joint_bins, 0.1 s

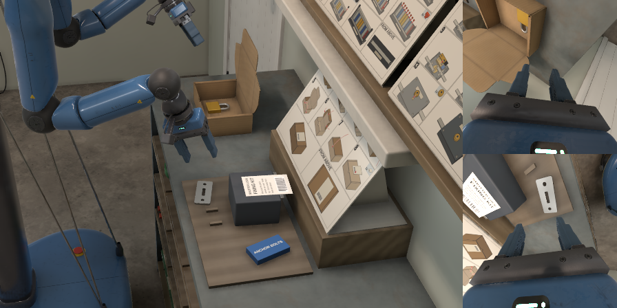R joints 20 -9 126 7 -96 -87, 425 -308 123, 37 0 -93, -87 34 -35, 62. L joints 19 2 114 35 -92 -3, 520 232 157, 50 -43 -75, 1 87 -50, 40. Torso joints 769. Base. Camera 159 -1668 1124, 20 79 -59, 97 -22 3

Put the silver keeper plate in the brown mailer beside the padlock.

126 138 115 121 116 120 167 128 128 129 128 128 128 110 128 128 128 128
